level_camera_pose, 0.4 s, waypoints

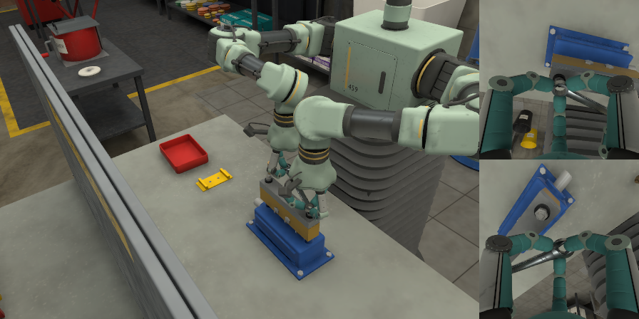R 75 604 736, 0 100 0, 68 0 73, 19, tips 0 -17 131, 14 7 131, -16 10 132. L 114 603 597, 0 100 0, -97 0 25, 17, tips 0 18 132, 14 -8 132, -13 -7 132. Base. Camera 777, -4 60 80, 100 7 0
R519651434500600500568500573019t500500500i500500500m500500500 L529651399500600500403500525017t500500500i500500500m500500500 B500500500

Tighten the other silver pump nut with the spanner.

R521648434505599515572486568004t500503498i496504499m506492495 L529652399505599515405500531002t500494496i497506497m501502499
